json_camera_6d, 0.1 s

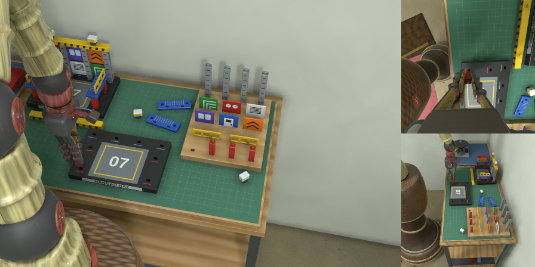R -329 53 1251, 0 65 76, 20 -74 64, 15. Base. Camera 1094, 1 -65 -76
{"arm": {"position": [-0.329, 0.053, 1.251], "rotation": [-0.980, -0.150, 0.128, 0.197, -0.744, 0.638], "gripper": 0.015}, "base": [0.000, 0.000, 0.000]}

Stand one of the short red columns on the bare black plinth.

{"arm": {"position": [-0.329, 0.055, 1.253], "rotation": [-0.979, -0.158, 0.129, 0.204, -0.746, 0.634], "gripper": 0.007}, "base": [0.000, 0.000, 0.000]}
